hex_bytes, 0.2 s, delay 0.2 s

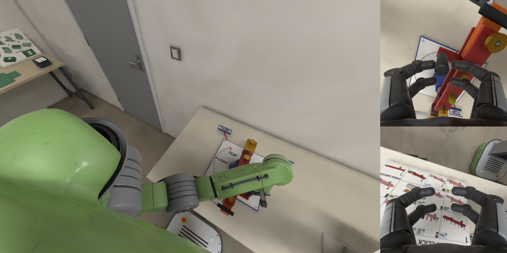R 649 609 -246, 0 100 0, -97 0 23, 28, tips 18 -22 130, 18 22 130, -18 22 130, -18 -22 130. L 270 681 162, 0 100 1, -98 0 18, 26, tips 18 21 131, 18 -21 130, -18 -21 130, -18 21 130. Base. Camera 851, 0 79 61, 100 0 0

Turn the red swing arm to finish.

800800800800800800C65800800800800800800800800800800800800861891805800800800CD580080080080080C803800800800800800800895797802
